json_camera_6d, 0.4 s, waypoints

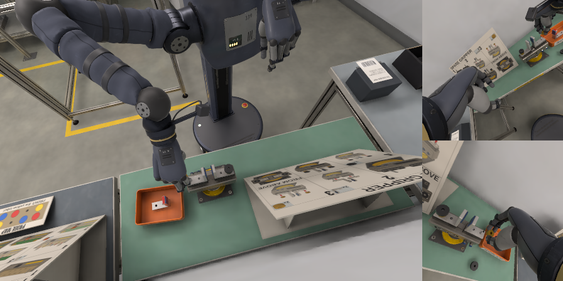R -75 98 537, 8 44 90, 17 88 -44, 12, tips 15 33 124, 23 59 125, 6 61 125, -10 43 56, -22 42 51. L 147 -210 506, 8 44 90, -23 -87 44, 19, tips 15 -23 124, 15 -71 125, 7 -43 74, -10 -41 66, -22 -39 59. Camera 668, -8 -44 -90
{"right": {"position": [-0.075, 0.098, 0.537], "rotation": [0.983, -0.182, 0.005, 0.166, 0.882, -0.442], "gripper": 0.012, "thumb": [0.015, 0.033, 0.124], "index": [0.023, 0.059, 0.125], "middle": [0.006, 0.061, 0.125], "ring": [-0.010, 0.043, 0.056], "little": [-0.022, 0.042, 0.051]}, "left": {"position": [0.147, -0.210, 0.506], "rotation": [-0.970, 0.242, -0.029, -0.230, -0.867, 0.442], "gripper": 0.019, "thumb": [0.015, -0.023, 0.124], "index": [0.015, -0.071, 0.125], "middle": [0.007, -0.043, 0.074], "ring": [-0.010, -0.041, 0.066], "little": [-0.022, -0.039, 0.059]}}

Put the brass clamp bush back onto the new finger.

{"right": {"position": [-0.063, 0.098, 0.537], "rotation": [0.971, -0.239, 0.027, 0.225, 0.866, -0.447], "gripper": 0.000, "thumb": [0.016, 0.042, 0.121], "index": [0.023, 0.055, 0.123], "middle": [0.006, 0.056, 0.123], "ring": [-0.011, 0.042, 0.056], "little": [-0.021, 0.041, 0.052]}, "left": {"position": [0.147, -0.210, 0.507], "rotation": [-0.970, 0.242, -0.029, -0.230, -0.867, 0.442], "gripper": 0.019, "thumb": [0.015, -0.023, 0.124], "index": [0.015, -0.071, 0.125], "middle": [0.007, -0.043, 0.073], "ring": [-0.010, -0.041, 0.066], "little": [-0.021, -0.039, 0.059]}}
